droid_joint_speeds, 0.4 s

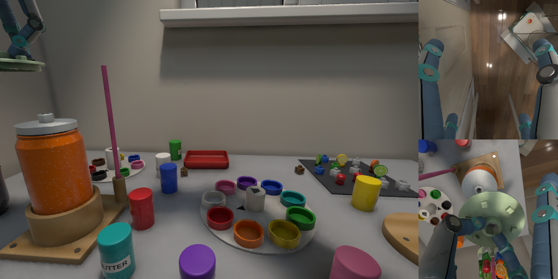R joints 112 29 -80 66 111 -95 -13, 508 -41 271, 1 0 -100, 29 96 0, 15, tips 0 -13 121, 81 0 120, 0 16 122, -81 0 120. L joints 96 71 -52 107 -64 113 -25, 389 266 341, 0 0 -100, 0 -100 0, 126, tips 0 73 123, 73 0 123, 0 -73 123, -73 0 123. Torso joints 393. Base. Head -42 16. Camera 147 -62 232, 71 -64 -28, -67 -74 0

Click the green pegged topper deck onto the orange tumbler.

[-0.19, 0.24, -0.01, 0.46, -0.09, 0.19, 0.15, 1.00, 0.000, 0.000, 0.000, 0.000, 0.000, 0.000, 0.000, 0.000, 0.000, 0.000, 0.000, 0.000, 0.00, 0.00, 0.00, 0.00, 0.00, 0.00, 0.00, 0.00, 0.000, 0.000, 0.000, 0.000, 0.000, 0.000, 0.000, 0.000, 0.000, 0.000, 0.000, 0.000, 0.000, 0.000, 0.000, 0.000, 0.00, 0.00]
